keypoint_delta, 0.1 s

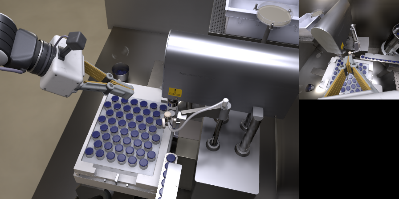R -49 524 441, 77 63 13, 15 2 -99, 0. Camera 1128, 1 78 62, 100 -1 0

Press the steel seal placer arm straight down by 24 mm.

R544495494505492504507492496
